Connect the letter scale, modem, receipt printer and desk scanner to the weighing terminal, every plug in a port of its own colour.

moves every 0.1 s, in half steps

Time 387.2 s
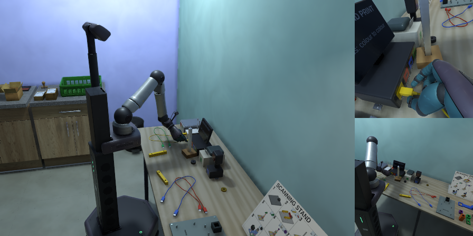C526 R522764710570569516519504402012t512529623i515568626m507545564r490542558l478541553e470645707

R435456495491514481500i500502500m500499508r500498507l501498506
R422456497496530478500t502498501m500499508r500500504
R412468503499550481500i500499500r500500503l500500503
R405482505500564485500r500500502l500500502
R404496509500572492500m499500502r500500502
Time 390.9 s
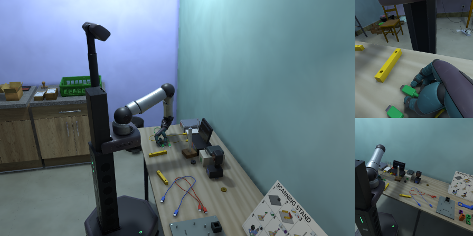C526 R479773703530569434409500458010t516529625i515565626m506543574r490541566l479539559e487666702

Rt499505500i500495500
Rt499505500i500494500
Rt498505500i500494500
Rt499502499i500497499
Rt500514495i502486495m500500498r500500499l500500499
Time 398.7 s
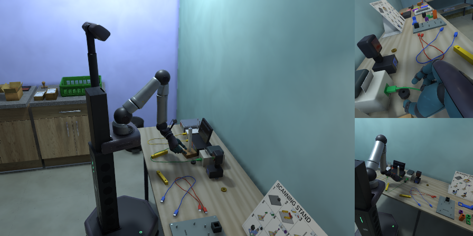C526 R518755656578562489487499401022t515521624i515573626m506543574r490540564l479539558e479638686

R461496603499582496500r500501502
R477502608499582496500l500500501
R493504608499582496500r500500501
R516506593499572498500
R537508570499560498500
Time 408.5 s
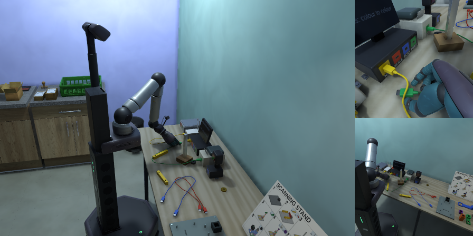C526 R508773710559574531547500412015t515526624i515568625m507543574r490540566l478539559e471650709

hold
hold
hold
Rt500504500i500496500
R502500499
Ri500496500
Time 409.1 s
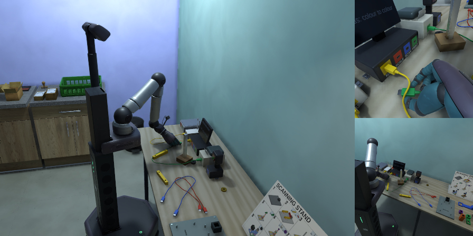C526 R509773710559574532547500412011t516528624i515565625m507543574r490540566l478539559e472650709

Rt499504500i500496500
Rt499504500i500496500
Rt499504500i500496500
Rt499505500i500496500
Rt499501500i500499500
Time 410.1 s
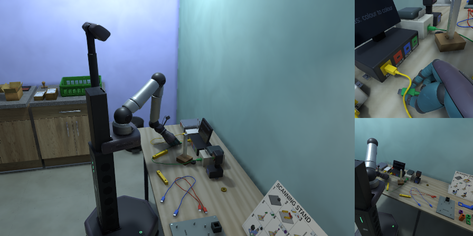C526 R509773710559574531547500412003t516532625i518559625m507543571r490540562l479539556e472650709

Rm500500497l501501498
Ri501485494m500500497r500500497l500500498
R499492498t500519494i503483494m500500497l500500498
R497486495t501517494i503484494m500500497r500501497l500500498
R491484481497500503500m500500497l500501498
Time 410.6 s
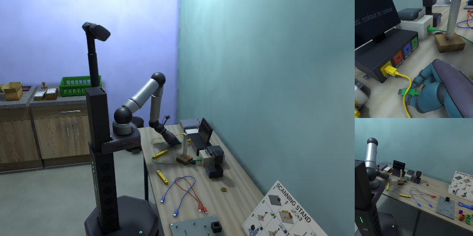C526 R509772710559574531547500412004t516532625i516559625m507544566r490541558l479540553e471649709

R481484464495500509500m500500497r500501498
R472470445491502516500
R467448439490502522500m500501498r499501499l500501499
R467418445487502525500
R472392459487502525500t501519494i503482494r500501499
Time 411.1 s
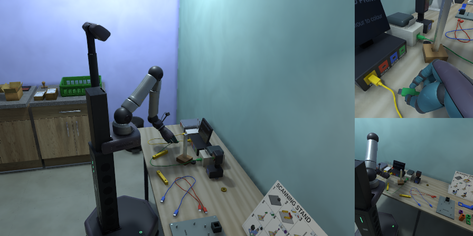C526 R503761699548584525546500411004t516533625i516559625m507545563r490542557l478541551e468636699

R479376471487504524500r500501499
R486372475490508520500t502522492i503479491
R502384461494516513500t502525491i502475489
R520408441499524504500t503528488i503472486
R541458424502532492500t504531486i502470484
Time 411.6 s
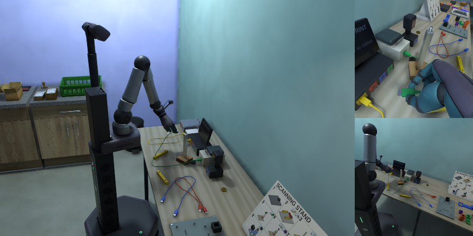C526 R502737690542589516536500407003t514533624i517559626m507545563r490542556l478541551e449614676

R556506418505534483500t505530487i502472486
R568554427506532477500t504522492i503480491m500501499r500501499l500501499
R570582442507528475500t504517495i502485494
R569600461504522476500t504520493i502481492
R565606476504516476500t503523491i502477490l500500501
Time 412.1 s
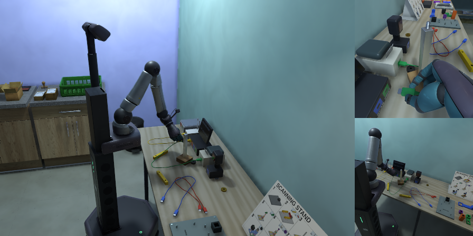C526 R517751677558581509516500401004t516533625i517559626m507546562r490543555l478542550e464624683

R554598486503510480500t503527489i504474488m500500501
R542580491502508484500t503530487i502471486
R529558493501506488500t506532485i501468483
R519540497t506531486i505470485
R511522499t505523492i503478491m500500499l501500499
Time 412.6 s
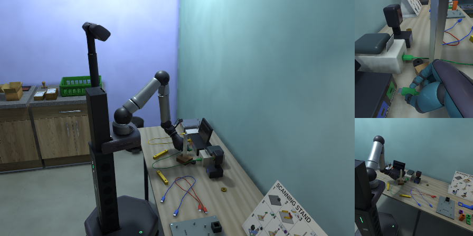C526 R526765675566575507511499401004t517534624i516559625m507546563r490543555l478542551e478642693

R505510497501500498500t502516495i502484494
hold
hold
Rt500517494m500500501l500500501
hold
R504498499498494499500
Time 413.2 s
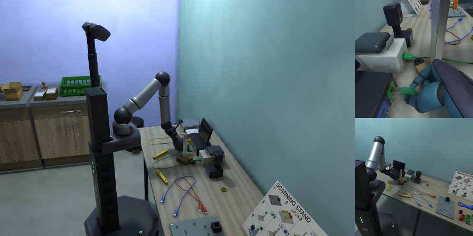C526 R526766675567574507510500401004t518533625i516559625m507546562r490543555l478542551e479643693

R509500498498486499500
R514500495496480501500t499517494
R514500495496480501500
R513500497496486501500
R513500499
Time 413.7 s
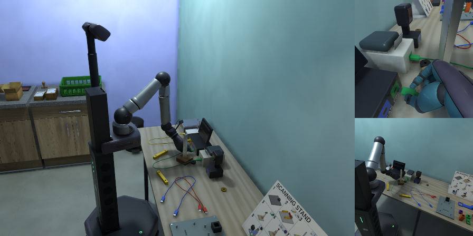C526 R529766675565575512521497402004t517533625i516559626m507546563r490543555l478542551e480644693

R512500501
R512498503
R511498505
R511498505t499517495
hold
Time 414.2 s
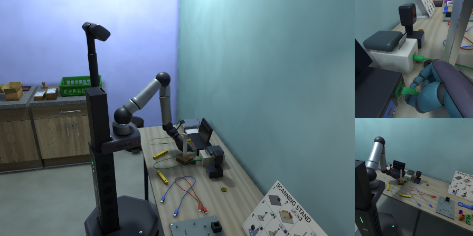C526 R531766676565575512523496403004t516533624i516560626m507546563r490543555l478542551e480644693

Rt501520493i504480492
Rt502522491i505476490
Rt502525490i505473488
Rt503528488i506470486
R505500504t504532485i507466482
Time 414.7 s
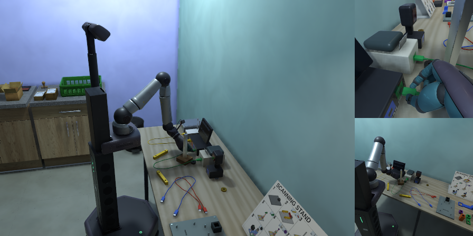C526 R532766676565575512523496403003t515534624i516560626m507546563r490543555l478542551e480644693

R510498509
R519498515
R522498525
R523500531
R518500526
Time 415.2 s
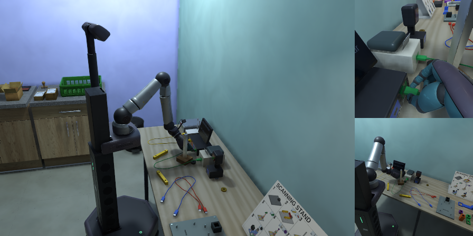C526 R534766678565575511522496403002t513536623i515561626m507546563r490543555l478542551e480644693

R514500518t506529487
R506500508t506530486i507464482
R501502498
R499502498
hold
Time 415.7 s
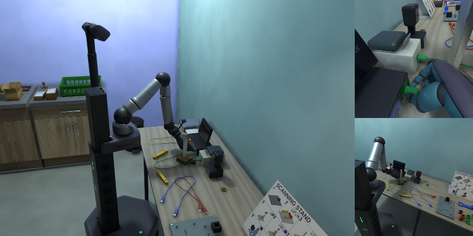C526 R534766678565575512522496403002t513537623i515562626m507546563r490543555l478542551e480644693

hold
R501500502
hold
Rt504523490i505472488
R500498500t501508497i501490497
R498498499t500499500i500501500
R496496499t500497500i500503500
R490492497502500499500t500495500i500505500
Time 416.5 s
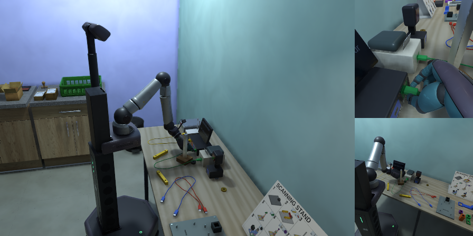C526 R534766678565575512523496403005t513535623i515565626m507546563r490543555l478542551e480644693

R475478491506500493500t501491500i500505499m500498504r500498504l501498503
R456466488509502490500t501493501m500497505r500499503l501497504
R431466494509512484500i500500499m499498507r500498507l500499503
R411474499508528479500t501499501m499500506r500499503l501498503
R398480485504542478500i500498500m500500503l501498503
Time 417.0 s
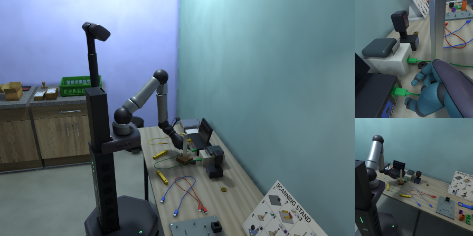C526 R523760677572569512516500401014t514527624i515569625m506543570r490541561l478540555e476640694

R395482459501554480500t501500500m500500502r500500502l501498503
R410484428500556485500m500500502l500500502
R429486402499556489500r500500502
R450488387499554496500m500500502r500500502l500501501
R461490377501552498500m500501502r500500502
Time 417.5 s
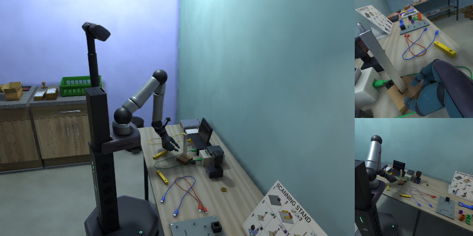C526 R507757663578560485481500402013t515527624i515568625m506543573r490541564l479538558e476641696

R467492377500550500500l500500501e533492441
R469494378500550500500r500499501l500500501
R469496378500550500500
R471498378500552500500
R472502376502552501500
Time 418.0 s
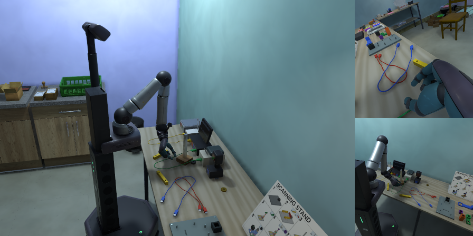C526 R498755633565560454442500418014t515527624i515568625m506544574r490540566l478539559e482640683

R472504376501554502500
R470504376501556502500
R471504378500556500500
R471506378502556501500
R472508376502556501500
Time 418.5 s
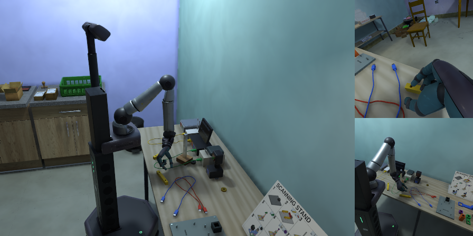C526 R492756606541561432414500449014t515527624i515567625m506544574r490540566l478539559e488641665

R476510375502562501500
R484514375502566501500
R500520386502572501500
R513526398502574501500
R520526420502568501500
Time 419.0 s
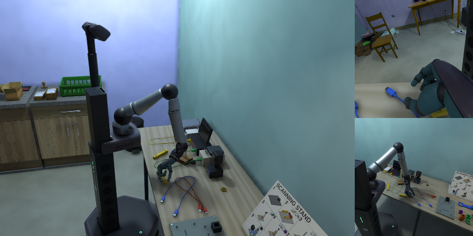C526 R488760580502562421400500497014t515527624i515567625m506544574r490540566l478539559e493648641

R520524441502556499500
R517518461502540499500
R511512474502526499500
R506506487500514500500
R502500494
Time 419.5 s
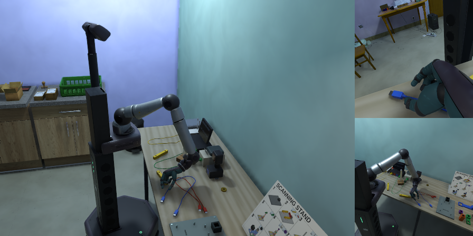C526 R491764571479563425404500527014t515527624i515567625m506544574r490540566l478539559e495658628

hold
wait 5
R498500501
hold
hold
R487508478507500498500
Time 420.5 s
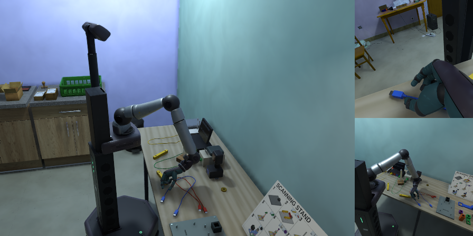C526 R491764570478563425404500528014t515527624i515567625m506544574r490540566l478539559e495658628

R481518455512498495500
R477526446514498495500
R482530454511498497500
R488530470507498498500
R493526481
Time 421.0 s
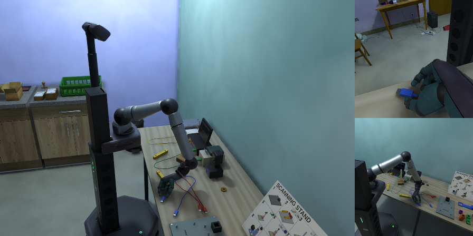C526 R488771561481569430404500527014t515527624i515567625m506544574r490540566l478539559e493660620

R494518490
R497512495
R496506499
hold
R498500501
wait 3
Rt499505500i500496500
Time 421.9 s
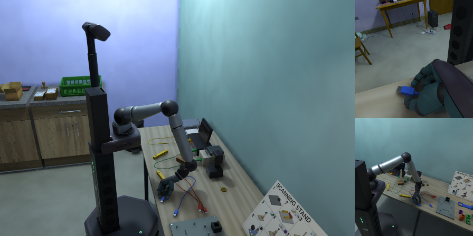C526 R487773560481569430404500526014t516527624i515567625m506544574r490540566l478539559e493663619

hold
Rt499505500i500495500
Rt499505500i500495500
Rt499505500i500495500
Rt499505500i500495500
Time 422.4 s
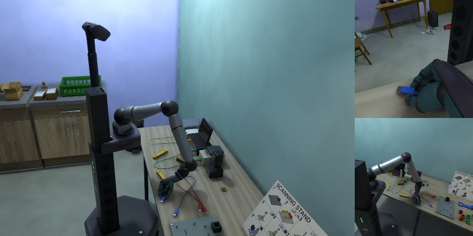C526 R487773560481569430404500526005t516532625i515562626m506544574r490540566l478539559e493663619

Rt500506498i501494498
Rt501518493i503482493m500500497r500501498l501501498
Rt502529487i505472487r500500497
Rt501521492i503481492m500500497r500500497l501501497
Rt500514495i502486495m500500497r500500497
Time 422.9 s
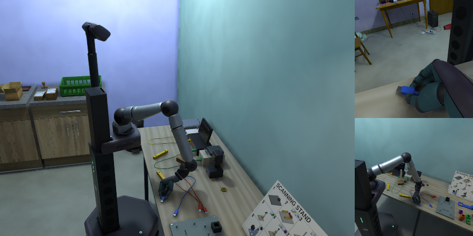C526 R487773560481569430404500526002t516535624i516560625m506544571r490540563l479540557e493663619

Rm500500497r500500497l500500498
Rm500500497r500500497l500500498
Rm500500497r500500497l500500498
hold
R498492501m500500497r500501497l500501498
R498482501
R498472508498494499500m500500497l500501498
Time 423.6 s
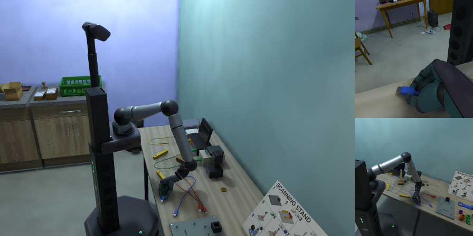C526 R487772560481569430404500526003t516534624i516560625m507544566r491541557l479541553e493662619

R500466515496486501500
R501456525492476500500t501515495m500501498r499501499l500501499
R499446533489470501500
R500440546489464501500
R501438556489460501500r500502499
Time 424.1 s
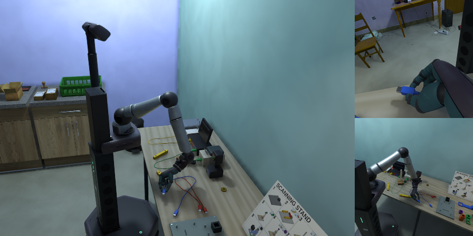C526 R488762565494565424400501509003t516534624i516560625m507545563r490542556l478542551e492652629

R499444570489456501500
R499450581492454500500
R500462591494454500500
R500470599496454499500
R498478607498454499500
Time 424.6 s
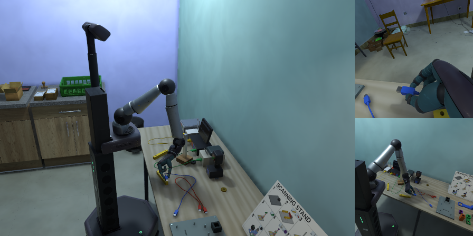C526 R490752583520561423403500475003t516534624i516560625m507545563r490543556l478542551e488639648

R499482612500454500500
R498484613500454500500
R499486612500454500500
R500486612500454500500
R500486612501454502500t502514495
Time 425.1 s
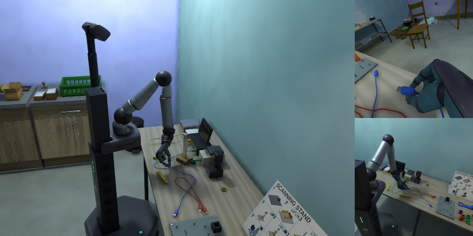C526 R491749608545561435418500443003t516534624i516560625m507545563r490543556l478542551e482633666

R500484612502454501500
R501486610502454501500
R505490611500454500500
R507494612500454500500
R513498611500454500500
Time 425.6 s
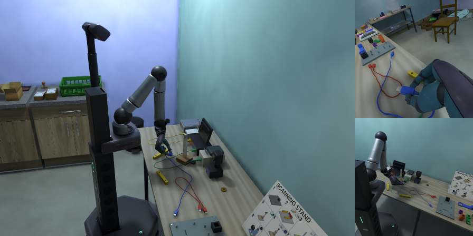C526 R493746634564561454442500418003t516534624i516560625m507545563r490543556l478542551e474630680

R517502612502454501500
R523510614501454502500
R527516615501454502500
R531520614499452502500
R534524611499452502500
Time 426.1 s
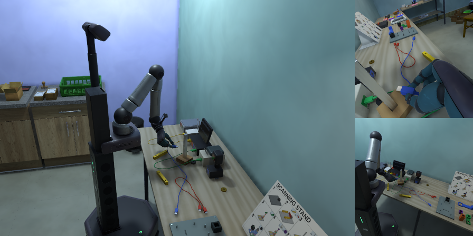C526 R498748657575562477470500405003t516534624i516560625m507545563r490543556l478542551e470632691

R544530605501452502500
R552538597501454504500
R567550582502454507500
R575558568500456508500t502518494i503483493
R573556545499464510500t503521492i504480491
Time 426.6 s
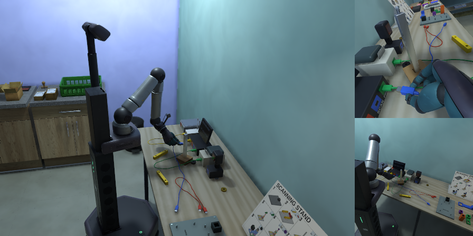C526 R511758682575565506508499400003t516534624i516559625m507545563r490543556l478542551e472640699

R563550528500472508500t503524491i505477490
R549538511500480506500t503527489i505474488
R534526505501486504500t504530486i506472486
R518514501t503532485i506471485
R509506498499496502500t502525490i504477490m500500499
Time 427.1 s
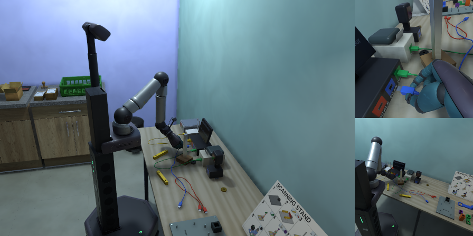C526 R521766687570569517523500403002t517535624i516559625m507545563r490543556l478542551e477646699

Rt502516495i503484494l500500499
Rt501514496i501486495
R499498498t502514496
hold
hold
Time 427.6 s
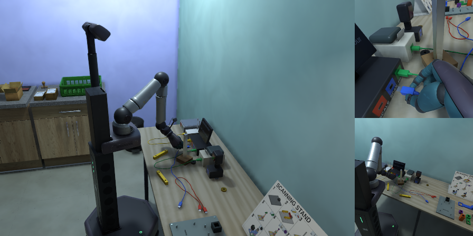C526 R522766687570569517524499403003t516534625i516559625m507545562r490543555l478542550e477646699

hold
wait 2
R512502495504500499500
R523504492507498496500
R527504493507498496500
R519500497
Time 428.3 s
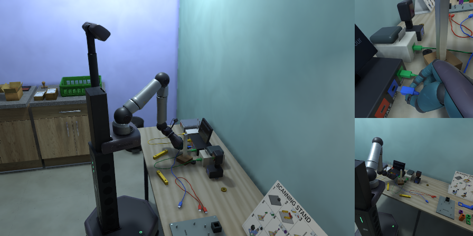C526 R525767686571568520525502403003t516534625i516559625m507545562r490543555l478542550e479646698

R514498502
R512498503
R514498504
R514498504
R512498503t503515494i502487495l500500501
